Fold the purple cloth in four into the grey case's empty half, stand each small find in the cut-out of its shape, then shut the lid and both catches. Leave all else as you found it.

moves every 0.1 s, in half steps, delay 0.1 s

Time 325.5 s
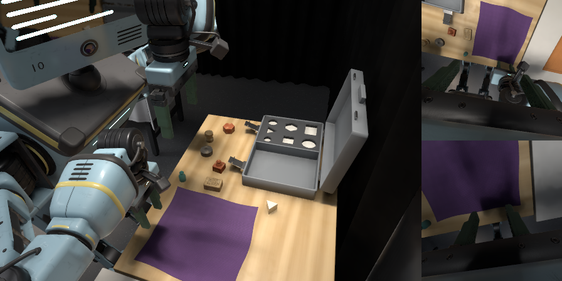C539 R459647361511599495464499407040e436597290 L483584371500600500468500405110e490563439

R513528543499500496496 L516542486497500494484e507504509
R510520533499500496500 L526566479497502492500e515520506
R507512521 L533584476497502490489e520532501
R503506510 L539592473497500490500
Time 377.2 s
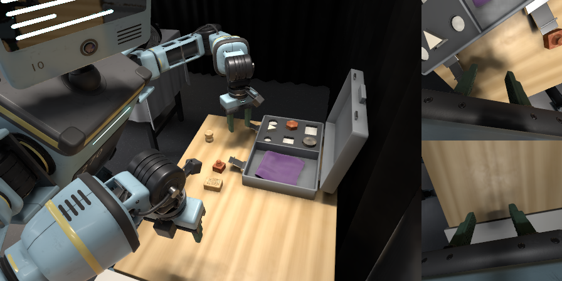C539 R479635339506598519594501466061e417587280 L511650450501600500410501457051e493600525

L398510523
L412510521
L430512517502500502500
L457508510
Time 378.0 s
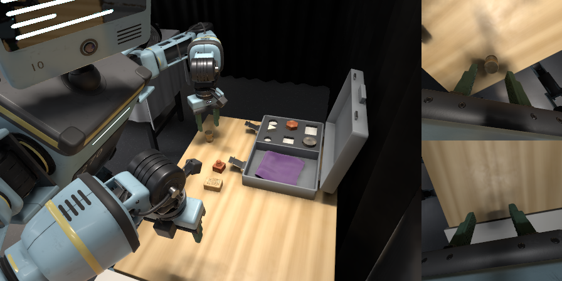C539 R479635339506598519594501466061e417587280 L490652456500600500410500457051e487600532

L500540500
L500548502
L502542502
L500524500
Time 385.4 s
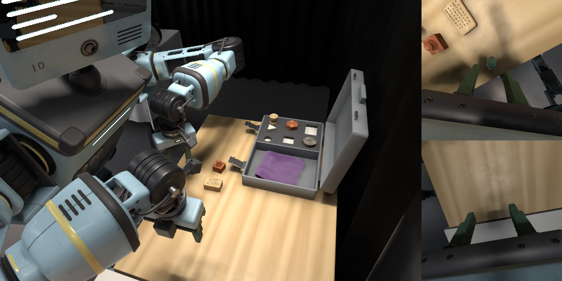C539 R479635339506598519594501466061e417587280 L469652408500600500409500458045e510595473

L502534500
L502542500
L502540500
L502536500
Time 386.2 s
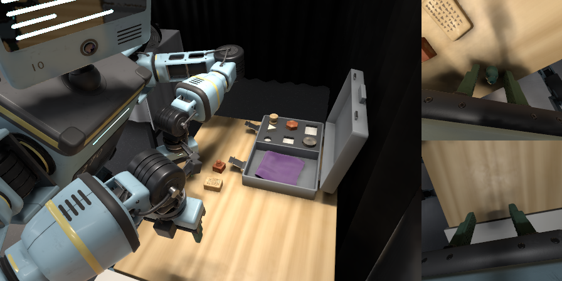C539 R479635339506598519594501466061e417587280 L469664408500600500409500458045e510601473

L500500500500498500471
hold
hold
hold
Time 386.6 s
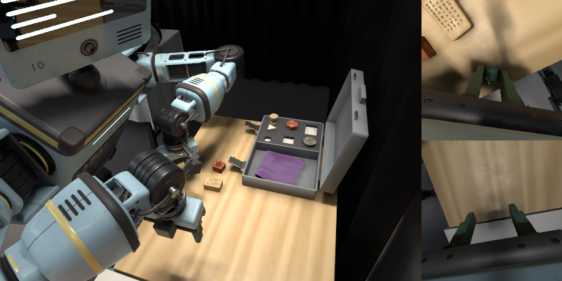C539 R479635339506598519594501466061e417587280 L469664408500600500410500457021e510601473

hold
hold
L500496500
L500472500
L500444500500502500500
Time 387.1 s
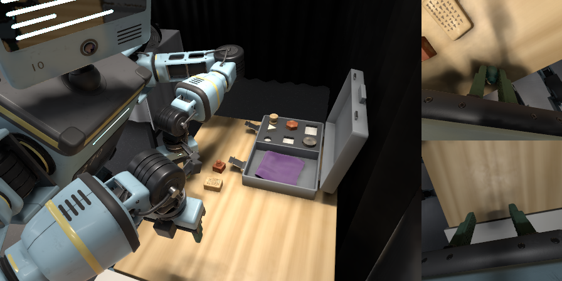C539 R479635339506598519594501466061e417587280 L469662408500600500410500457021e510600473

L500420500500506500500
Re500500500 L504412503500510500500e494446513
L535434518500514500500e491462541
L565464532500518502500
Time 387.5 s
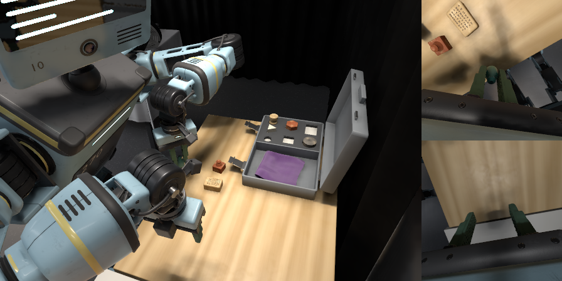C539 R479635339506598519594500466061e417586280 L472646410501600500407501464021e509591477

L584486544500518502500
L590496545500518500500
L590502545500516498500
L590502545500516500500
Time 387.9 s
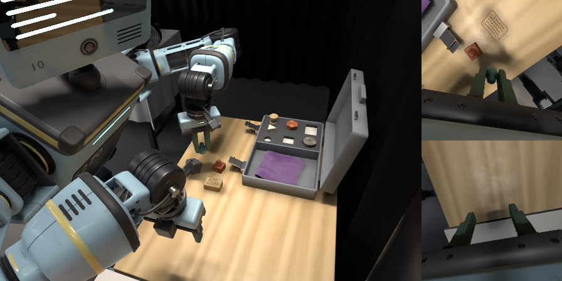C539 R479635339506598519594501466061e417586280 L491644419500600499403499476021e507594494

L590502545502518500500
L590502545502518498500e486508546
L590500545500518498500e485506542
L590500545500518500500e486502536
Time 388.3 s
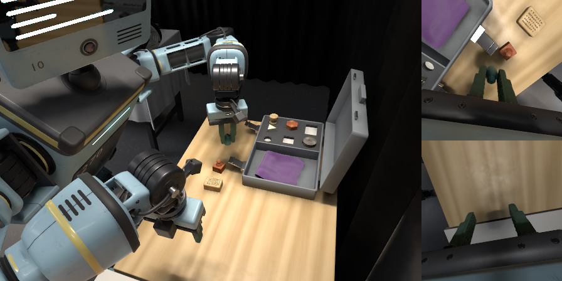C539 R479635339506598519594501466061e417587280 L511645429500600500401500489021e504596505

L590502545500518500500
L590500543500516498500
L586500543500516498500
L582500540500516498500
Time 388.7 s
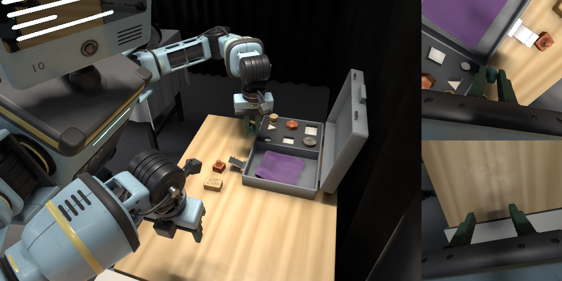C539 R479635339506598519594500466061e417587280 L530645438499600500400499502021e503598509

L562502530500512498500
L539502519500508500500
L519500508
hold
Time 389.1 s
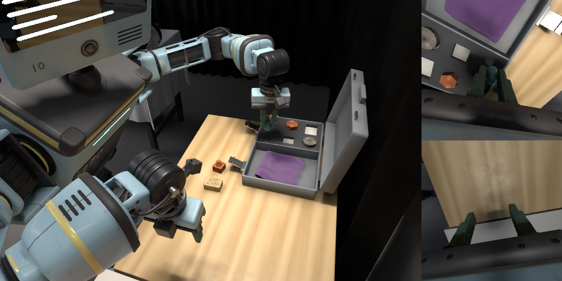C539 R479635339506598519594500466061e417587280 L540645443499600500400499508021e503599509

hold
hold
L500522500
L500540500
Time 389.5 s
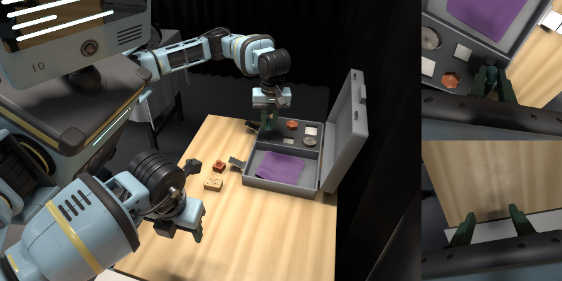C539 R479635339506598519594500466061e417587280 L540647443500600500400500508021e503599509

L500542500e499512504
L500530500
L500524500500500498500
L500520500
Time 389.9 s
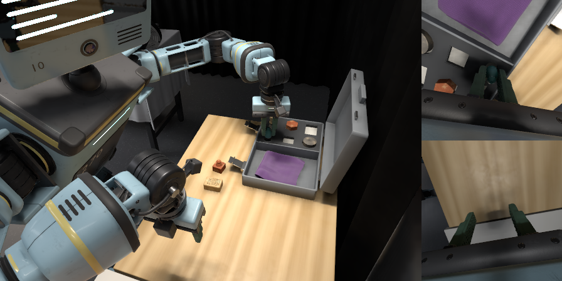C539 R479635339506598519594501466061e417587280 L540654443500600500400500508021e503602510

L500518500
L500518500
hold
hold
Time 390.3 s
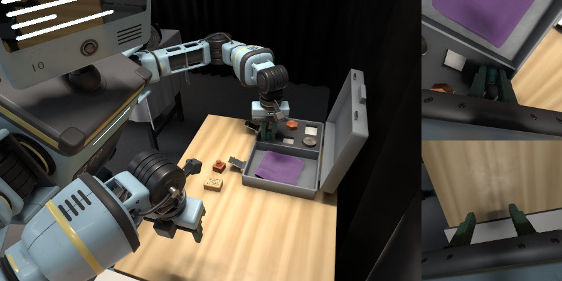C539 R479635339506598519594501466061e417587280 L540658443500600500400500508021e502603510

hold
hold
L500500500500500500514
L500500500500500500507
hold
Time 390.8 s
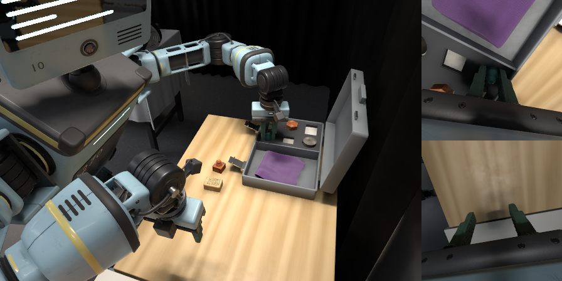C539 R479635339506598519594501466061e417587280 L540657443500600500400500508034e502603510

hold
L500496500
L500472500
L498446498
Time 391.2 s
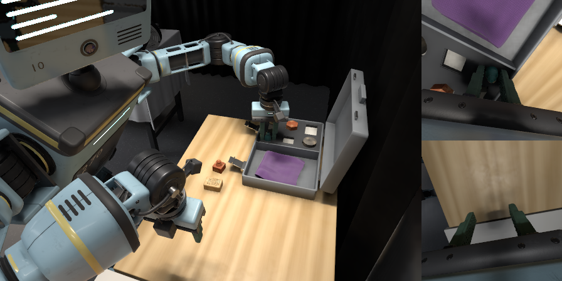C539 R479635339506598519594501466061e417587280 L540657443500600500400500508028e502602510

L489442493500494500500
L480454488500486502506
L469474482500476502500e500482498
L459490475500468500504
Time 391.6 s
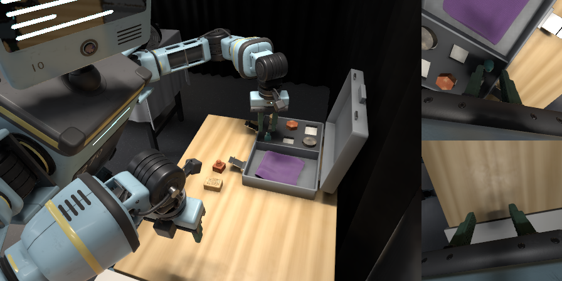C539 R479635339506598519594501466061e417587280 L537646441500600500400500501034e503598509

L454500474500464500500
L454502472500462500505
L452504472500462500500
L452504472500462500504
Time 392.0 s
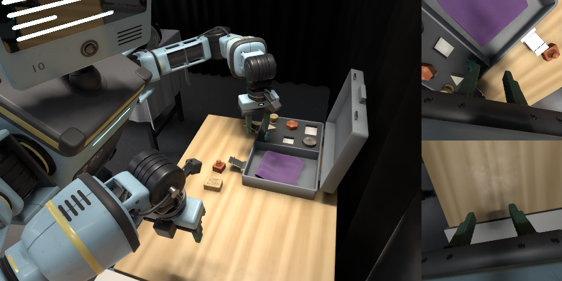C539 R479635339506598519594500466061e417587280 L527645435500600500403500474043e503598508

L452504472500462502500
L452504472500464502505
L452504472500464500500
L452506472500462500500e507494479
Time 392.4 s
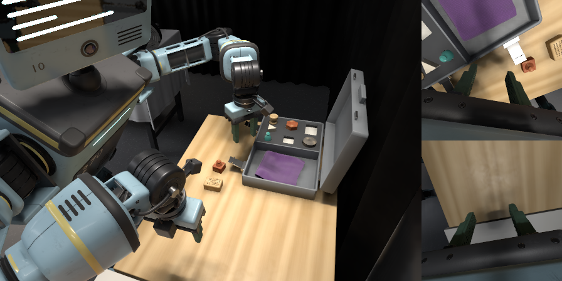C539 R479635339506598519594501466061e417587280 L517646429500600500414500449052e505597504

L454508472500462500500e507490477
L454512474500462502500
L454516474500464502500
L456520473500464500503
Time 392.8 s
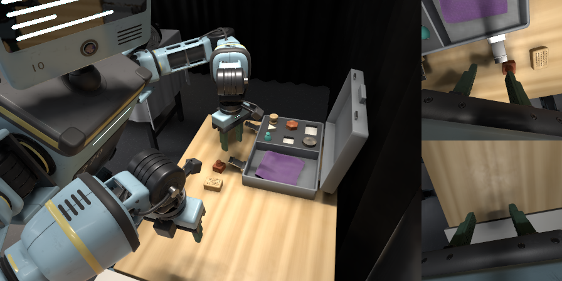C539 R479635339506598519594501466061e417587280 L506648423500600500432500427052e506597499

L458518473500464500500
L463518479500468500500
L478512489500482500500
L494504497
